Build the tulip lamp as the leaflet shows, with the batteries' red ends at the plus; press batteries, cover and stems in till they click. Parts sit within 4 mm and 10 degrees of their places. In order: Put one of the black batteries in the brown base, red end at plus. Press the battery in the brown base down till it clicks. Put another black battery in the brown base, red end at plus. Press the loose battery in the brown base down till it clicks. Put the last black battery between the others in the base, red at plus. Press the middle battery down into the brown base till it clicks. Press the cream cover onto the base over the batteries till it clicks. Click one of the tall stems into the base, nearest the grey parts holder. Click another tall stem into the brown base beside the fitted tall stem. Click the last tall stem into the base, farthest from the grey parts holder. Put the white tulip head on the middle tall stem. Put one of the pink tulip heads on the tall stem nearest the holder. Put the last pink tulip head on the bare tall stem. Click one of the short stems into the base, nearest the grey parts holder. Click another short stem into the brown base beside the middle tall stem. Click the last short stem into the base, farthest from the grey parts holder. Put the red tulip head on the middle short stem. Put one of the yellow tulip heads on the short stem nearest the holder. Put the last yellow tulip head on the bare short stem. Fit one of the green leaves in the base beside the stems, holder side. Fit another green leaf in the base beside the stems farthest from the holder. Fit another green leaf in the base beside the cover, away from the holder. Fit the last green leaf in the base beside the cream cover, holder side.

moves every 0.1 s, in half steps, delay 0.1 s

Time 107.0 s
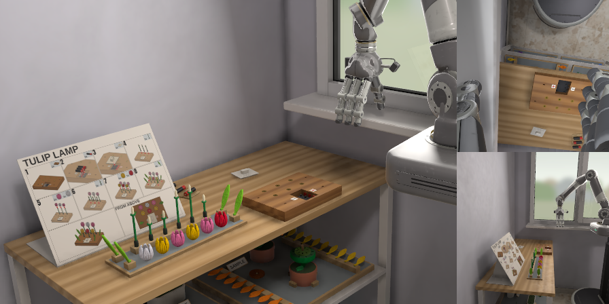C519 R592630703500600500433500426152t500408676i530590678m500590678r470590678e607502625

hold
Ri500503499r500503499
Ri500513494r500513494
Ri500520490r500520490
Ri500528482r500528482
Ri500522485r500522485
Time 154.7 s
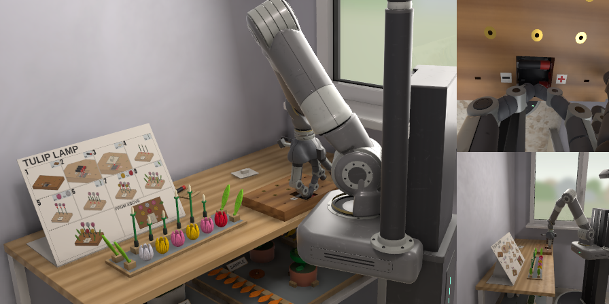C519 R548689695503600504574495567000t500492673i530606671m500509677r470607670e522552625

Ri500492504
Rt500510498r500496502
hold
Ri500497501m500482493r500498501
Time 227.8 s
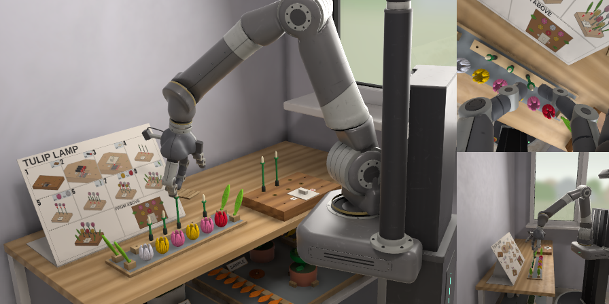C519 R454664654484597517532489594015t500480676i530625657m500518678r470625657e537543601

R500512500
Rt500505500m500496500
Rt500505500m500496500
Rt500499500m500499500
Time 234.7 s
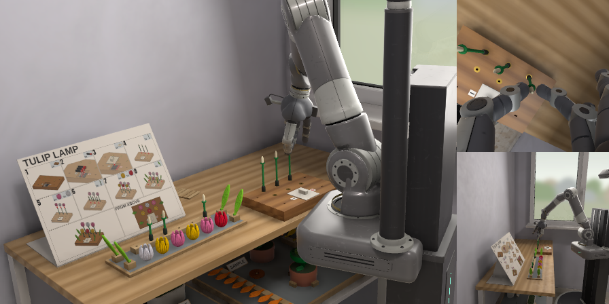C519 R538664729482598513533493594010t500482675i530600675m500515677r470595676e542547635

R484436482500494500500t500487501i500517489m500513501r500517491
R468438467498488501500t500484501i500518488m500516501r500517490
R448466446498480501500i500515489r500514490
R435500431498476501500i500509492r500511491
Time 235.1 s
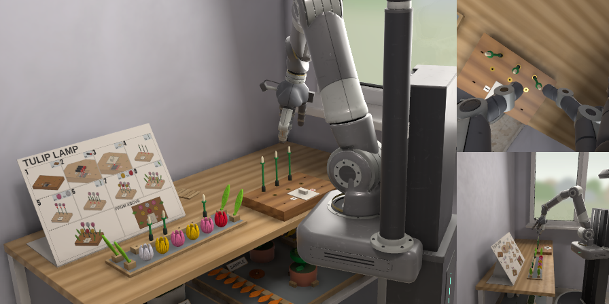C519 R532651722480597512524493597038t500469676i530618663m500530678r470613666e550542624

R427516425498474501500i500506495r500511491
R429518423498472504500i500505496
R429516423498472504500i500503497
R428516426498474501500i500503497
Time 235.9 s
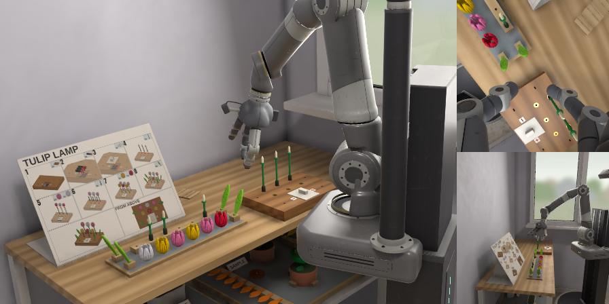C519 R502658689475597502486494599043t500465676i530624657m500532678r470624657e559539614

R427516425497474502500
R427516425500474503500
R430516425500474503500
R430516425498474504500
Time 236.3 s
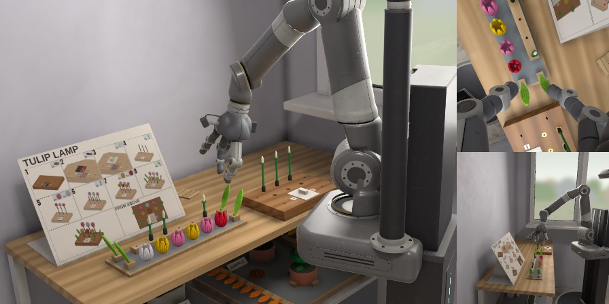C519 R484662670474597495464495593043t500465676i530624657m500532678r470624657e556539613

R428516426498474504500
R428514426498474504500
R428514426498474504500
R428516426498474504500
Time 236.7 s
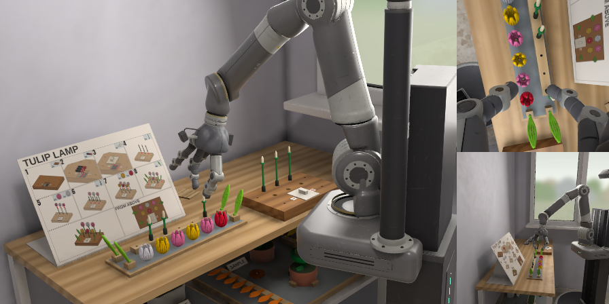C519 R468665653474596489446495584043t500465676i530624657m500532678r470624657e548540612

R427516425500474503500e452512488
R428516426500474503500e449514485
R430516425498472504500
R428516426498474504500
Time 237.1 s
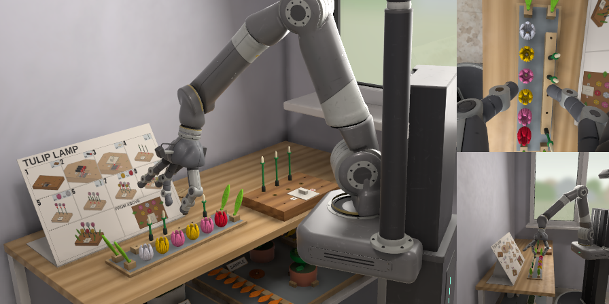C519 R453669638476596484431495572043t500465676i530624657m500532678r470624657e540543609

R428516426498474504500
R432518428498476504500
R448532446500482503500
R467544469498488501500
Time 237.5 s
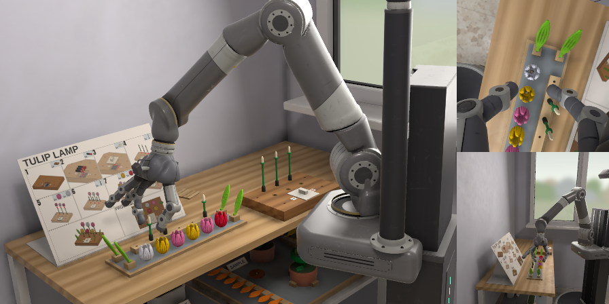C519 R437674620478595478418494557043t500465676i530625657m500532678r470624657e525548607

R486538488
R497526500
R501512502
hold
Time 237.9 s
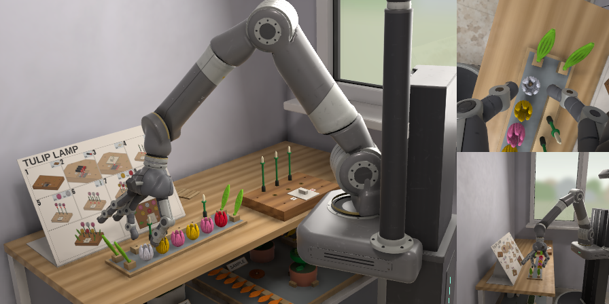C519 R435681619478595477417494555043t500465676i530625657m500532678r470624657e520551607

hold
hold
R502516499
R502534499
R500540500
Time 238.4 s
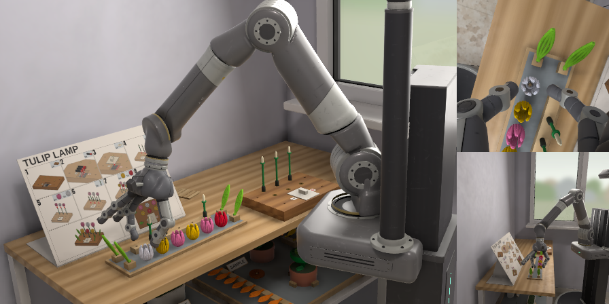C519 R436683619478595477417494555043t500465676i530625657m500532678r470624657e518552608

R501534502t500505500m500495500
R501524502m500494500
R500516500t500505500
Rt500505500m500494500
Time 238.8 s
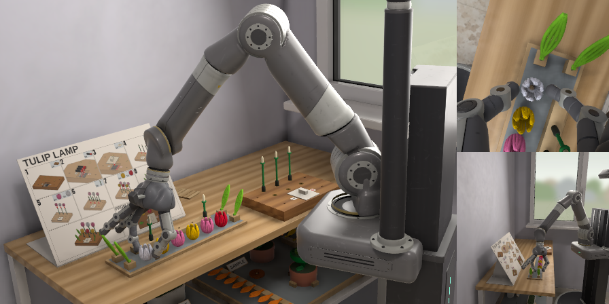C519 R436690619478595477417494555037t500468676i530625657m500529678r470624657e515554609

Rt500505500m500494500
R500500500t500501500m500498500
Rt500503499i500498502m500494498r500498502
Rt500506498i500493506m500490496r500494505
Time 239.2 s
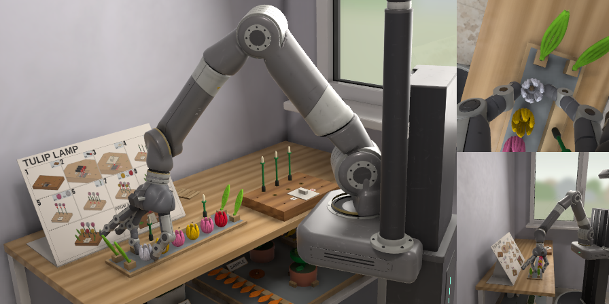C519 R436691619478595477417494555031t500471676i530624657m500525679r470624657e515554609

R500496500t500508497m500488495r500493506
R500474500i500492506m500489496r500492506
R502450503t500509497i500492506m500488496r500492506
R512430513i500492506r500492506
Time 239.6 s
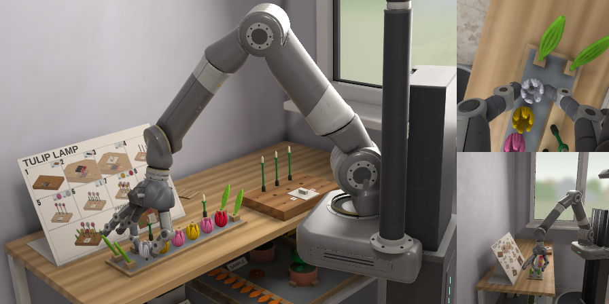C519 R436685619478595477417494555029t500472676i530615664m500524678r470615664e518552608

R526424528i500492505r500492505
R547442550i500492505r500492505
R563466568i500492505r500492505
R569478576i500492505r500492505
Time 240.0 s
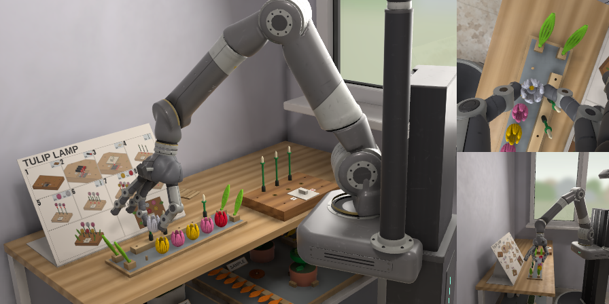C519 R445672629478595477417494555029t500472676i530606671m500524678r470606670e531546611

R571480577i500492504r500492505
R571482577r500493504
R570482575
R569482576i500496502m500488497r500498501
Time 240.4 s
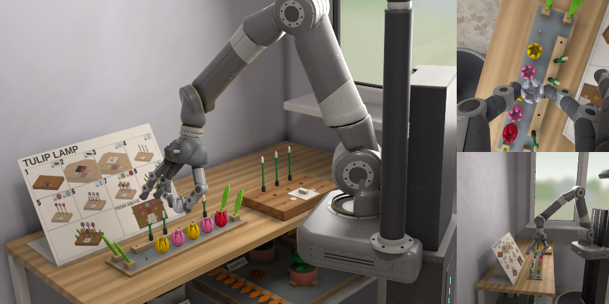C519 R459668644477595477417494555029t500472676i530598675m500524678r470598675e538544614

R569482576
R569482576
R570482575
R570480575
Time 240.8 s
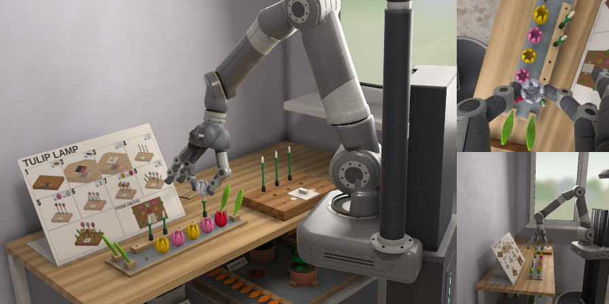C519 R476664664478595477417494555029t500472676i530595677m500524678r470597676e545542618

R567480575e507500510
R567482575e501502512
R567482575
R570480578
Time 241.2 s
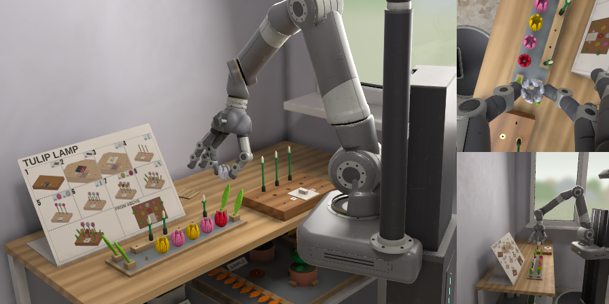C519 R492659680478595477417494555029t500472676i530595677m500524678r470597676e546543621

R571482577
R570482575
R567480575
R567482575502502499500
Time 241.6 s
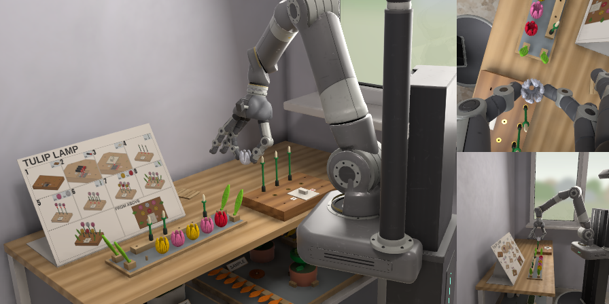C519 R507655697478595477417494555029t500472676i530595677m500524678r470597676e545544628

R569482576
R570480575500500500500
R566484573
R553496558
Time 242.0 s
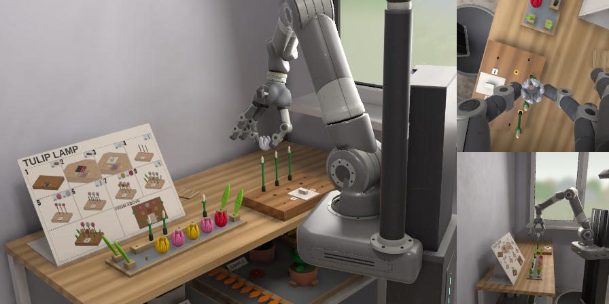C519 R522651714477595477417494555029t500472676i530595677m500524678r470597676e544548639

R537508540
R519516519
R505516506
R500510500
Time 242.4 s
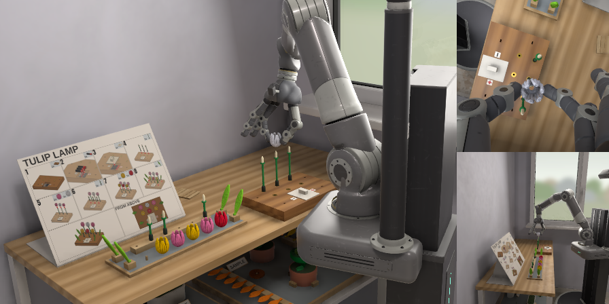C519 R528653720478595477417494555029t500472676i530595677m500524678r470597676e543551644

hold
R499500498
hold
hold
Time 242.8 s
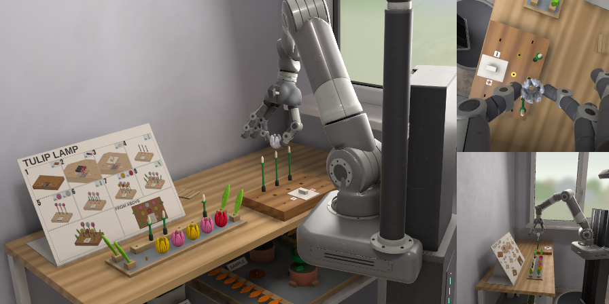C519 R527654720478595477417494555029t500472676i530595677m500524678r470597676e543551644

hold
R500506500
R497512500
R497516500
R500518500e489506506
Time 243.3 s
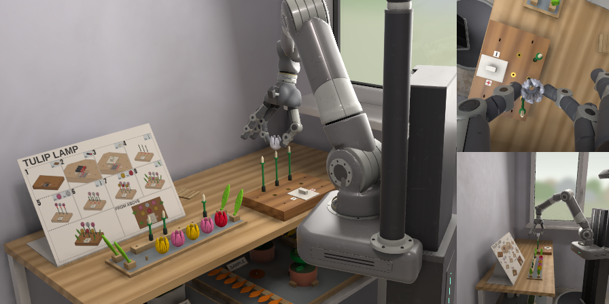C519 R527655720478595477417494555029t500472676i530595677m500524678r470597676e543551645

R502518499
R500520500
R501518502
R501514502
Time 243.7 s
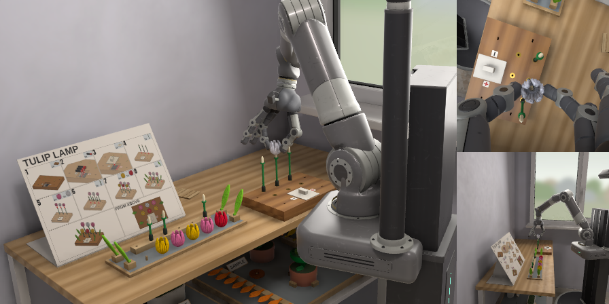C519 R527660720478595477417494555029t500472676i530595677m500524678r470597676e541553646

R500508500
hold
hold
Rt500506498m500491497
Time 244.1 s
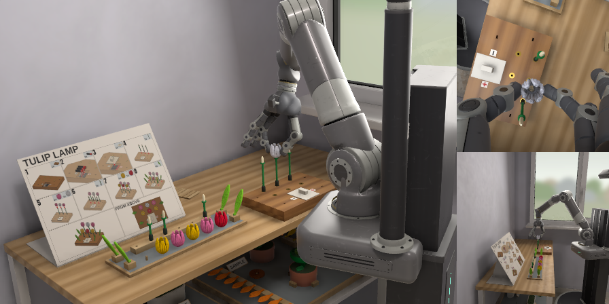C519 R527661720478595477417494555029t500472676i530595677m500525678r470597676e540553647

R500498500t500502499m500497499
Rt500499500m500501500
Rt500498500m500502500
Rt500497500m500503500
R500498500t500496500m500504500
R500488500t500494500i500515492m500506500r500513492
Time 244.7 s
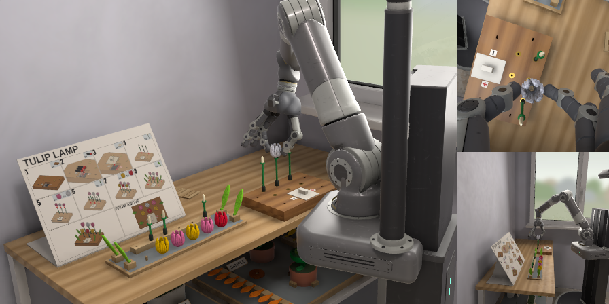C519 R527661720478595477417494555035t500469676i530595677m500527678r470597676e541553647

R500474500t500497500i500522487r500517490
R500460500i500523486r500516490
R496456495i500515489r500516489
R476474471500498500500i500510492r500512491
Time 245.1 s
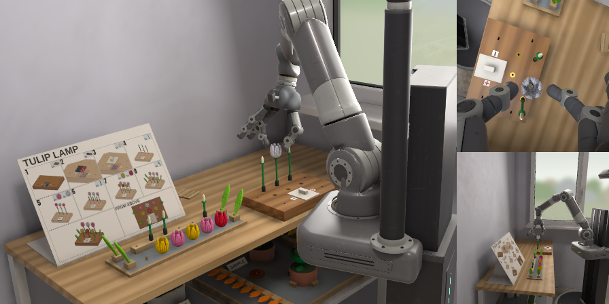C519 R527654720478595478417494555044t500465676i530616664m500533678r470613666e543550644

R453496443500494500500i500506495r500509493
R438514426500490500500r500504496
R436526423500490500500i500502498
R436532423499490498500
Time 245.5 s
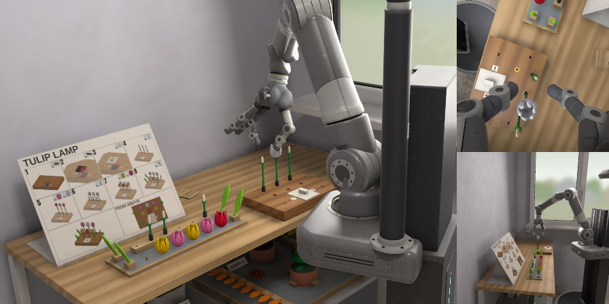C519 R518654709479595477415493552044t500465676i530624658m500533678r470623658e544547636

R435532421499490498500
R434530420498490501500i500503497
R434530420500490503500
R435530421500490500500
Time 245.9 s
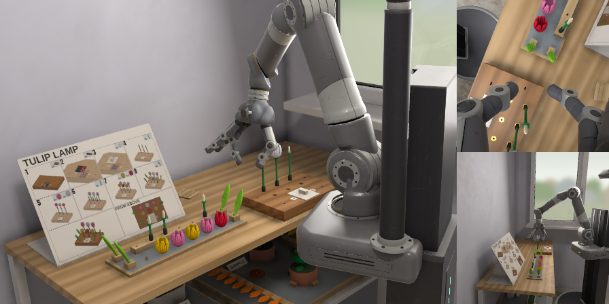C519 R502662689481595475411494544044t500465676i530622660m500533678r470624657e544544627

R435530421500492500500
R435530421500492500500e483498477
R435530421500490503500e479500478
R435532421500490503500
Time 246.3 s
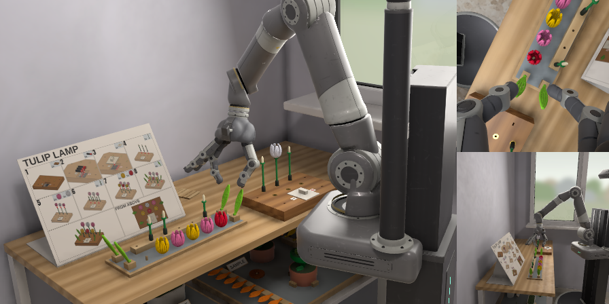C519 R488669671483595474408494538044t500465676i530622659m500533678r470624657e540544622

R437532425500492500500
R449534438500494500500
R464534454500494500500
R481530477
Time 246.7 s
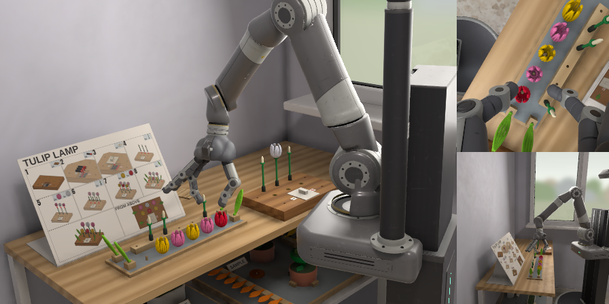C519 R476676657485595473406495533044t500465676i530622659m500533678r470624657e536545620

R495524494500500503500
R501512502
hold
hold
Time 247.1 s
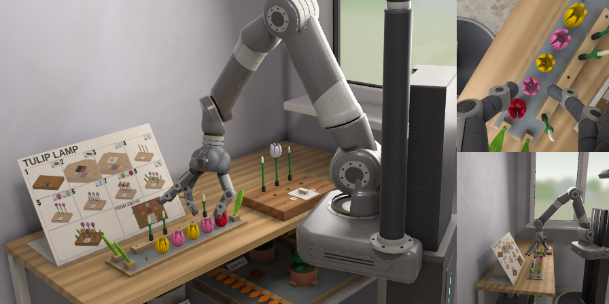C519 R474681654485595472405494532044t500465676i530622659m500533678r470624657e532547621

hold
R502518499
R500534497
R499540498500500497500
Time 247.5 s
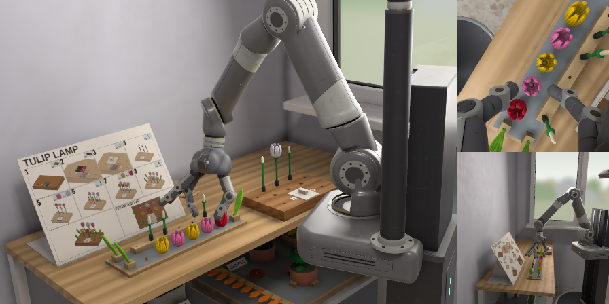C519 R474683654485595472405494532044t500465676i530622659m500533678r470624657e531547621

R498534501t500504500i500502498m500495500
R500524500t500505500m500494500
R501516502
Rt500505500i500503497m500494500
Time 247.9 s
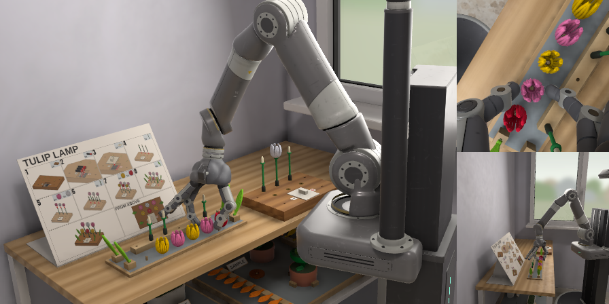C519 R474690654486595472405495532035t500469676i530621660m500528678r470624657e526550624

Rt500505500m500494500
Rm500494500
Rt500502499i500503497m500495498r500499501
Rt500504498i500501499m500491496r500495504
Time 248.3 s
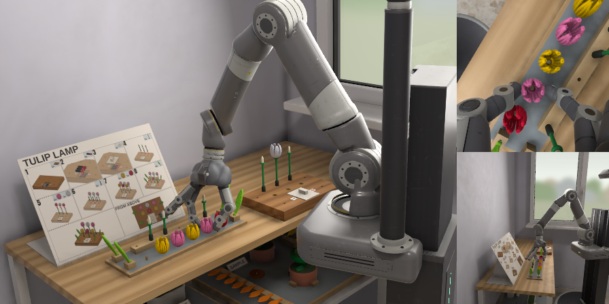C519 R474691654486595472405495532031t500471676i530621661m500526679r470624657e526550624

R500496500t500507497i500496503m500487495r500493506
R500474500i500493505m500489496r500492506
R502450503t500508498i500493505m500489497r500492506
R517436520i500496503r500492506
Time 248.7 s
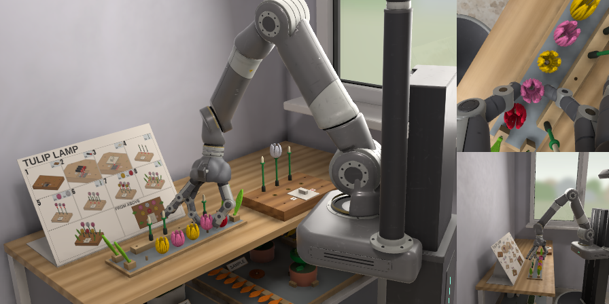C519 R474687654485595473405495532029t500471675i530612668m500524678r470617663e527549623

R534430542i500499500r500492505
R549440563498500501500i500501499r500492505
R559452576r500492505
R563458583i500503498r500492505
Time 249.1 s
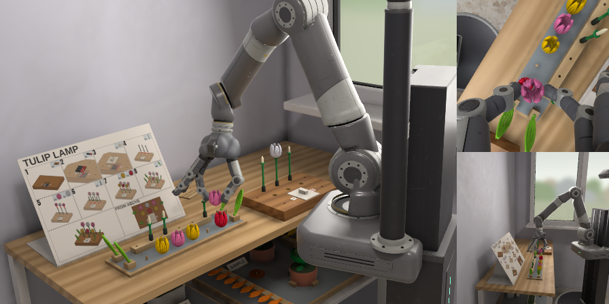C519 R482673665484595473405493532029t500472675i530604673m500525678r470607669e537545622

R563458583r500492504
R562458581r500491504
R562460581
R562460581
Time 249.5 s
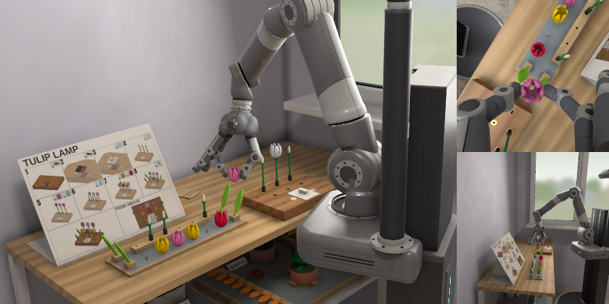C519 R496663683484595472405493532029t500472675i530605672m500525678r470597674e542544626

R560458582e496510528
R562458581e493512530
R560462578
R549476563500502500500
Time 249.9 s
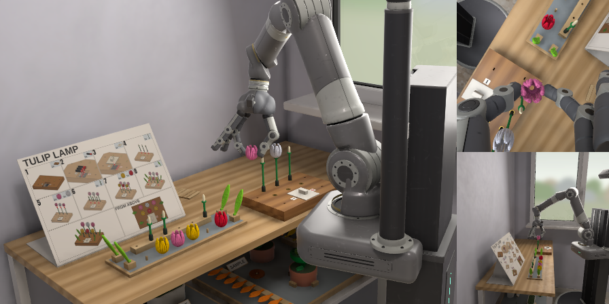C519 R510654701484595472405494531029t500472675i530605672m500525678r470595675e542546632

R534496547
R518508524
R505514506
R500510500
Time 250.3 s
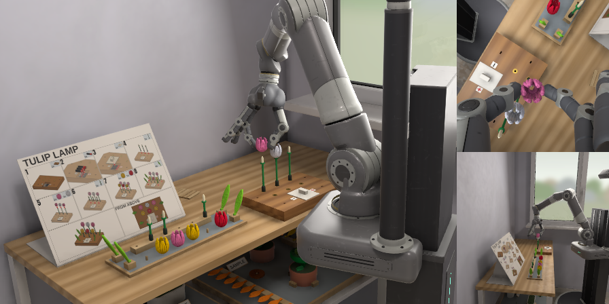C519 R516653710484595472406494532029t500472675i530605672m500525678r470595675e541549639

hold
hold
hold
R499506498
R499512498
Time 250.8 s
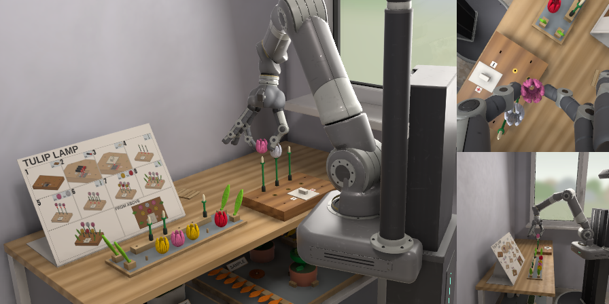C519 R516654710484595472406494532029t500472675i530605672m500525678r470595675e540549639

R500516500
R502516499
R502518499
R500520500
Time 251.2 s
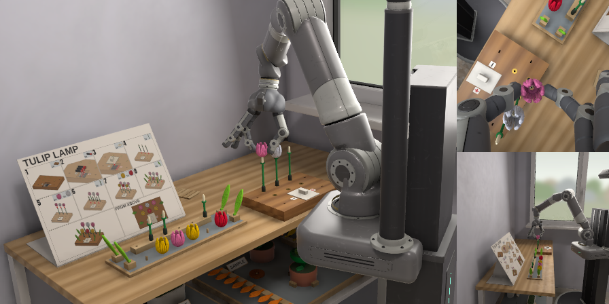C519 R516657710484595472406494532029t500472675i530605672m500525678r470595675e540550640

R498520501
R500514500
R502508499
hold
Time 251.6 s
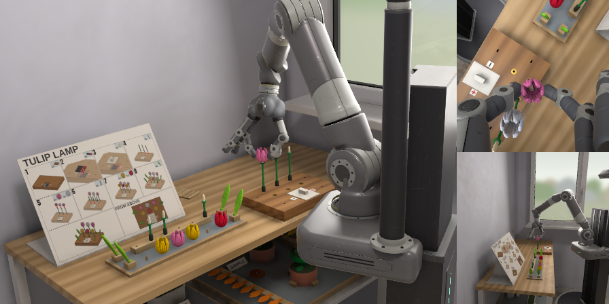C519 R516661710484595472406494532029t500472675i530605672m500525678r470595675e539551642

R500500500
hold
Rt500506499i500502499m500491498r500499501
Rt500502499i500501500m500497499
R500498500t500499500m500501500r500501500
Rt500498500m500502500r500500499
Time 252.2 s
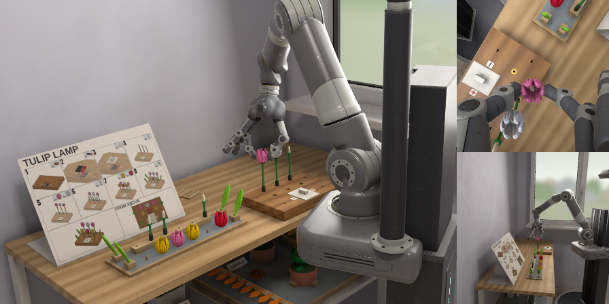C519 R516661710484595472406494532031t500471676i530606672m500525678r470595676e539551642

Rt500496500m500503500
Rt500495500m500504500
R500498500t500495500i500509494m500506500r500515493
R500488500t500497500i500515489m500504500r500518491
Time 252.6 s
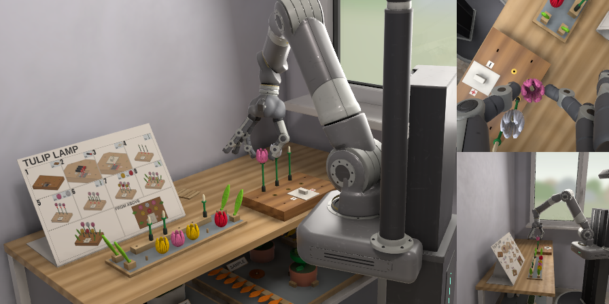C519 R516661710484595472406494532037t500468676i530605673m500528678r470595675e539551641

R500474500i500512491r500522487
R500460500i500506495r500516489
R496454495i500505496r500512491
R477472472498508501500i500506495
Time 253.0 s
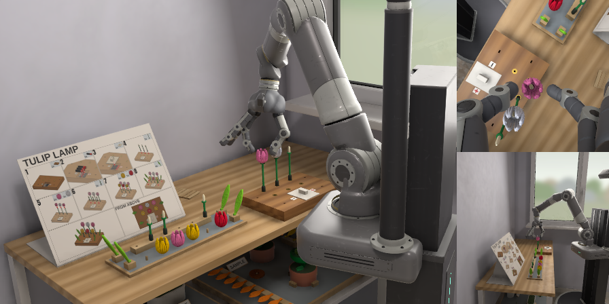C519 R516656710484595473406494532043t500465676i530614666m500532679r470617663e540549640

R454494444497518502500r500503497
R439510428497522502500i500505496r500502498
R437520425497522502500i500505496
R436526423497522502500i500505496
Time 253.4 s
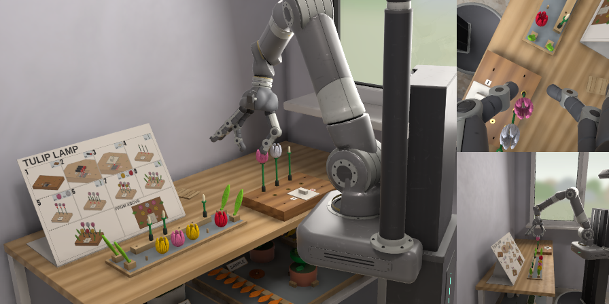C519 R505654697479594473411493545043t500465676i530618663m500532679r470624657e544545629

R435526421495524504500i500505495
R436526420495524504500i500504496
R438526422498524504500
R436526423498524504500i500505496
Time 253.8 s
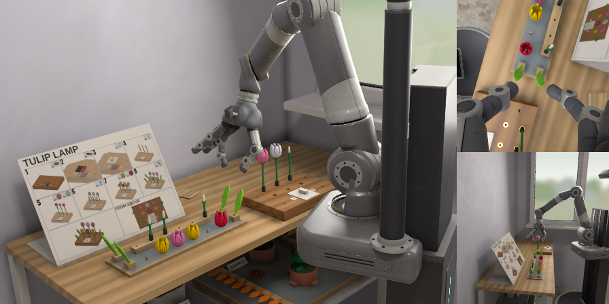C519 R491660679473593475421493561043t500465676i530620661m500532679r470624657e547542621

R435526421495524504500
R435526421495524504500
R436526420498522504500i500501499
R438524422498522504500
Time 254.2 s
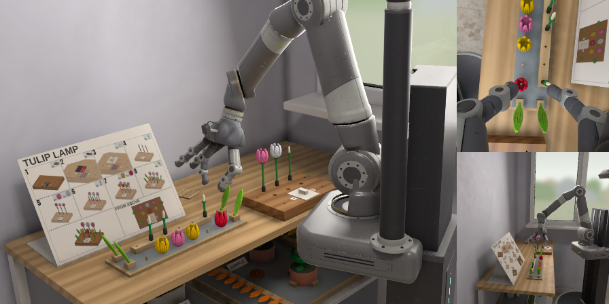C519 R476666662467592478434494575044t500465676i530625657m500532679r470624657e548541616

R436524423496524505500
R436526423496524505500
R439526423498522504500
R449530438498518504500e470506483
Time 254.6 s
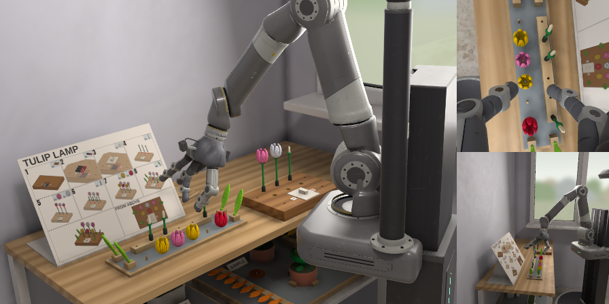C519 R462672644461590483448494585044t500465676i530625657m500532679r470624657e546541613

R462534456498514504500e466508488
R479530478
R494522495
R501510502500500500500
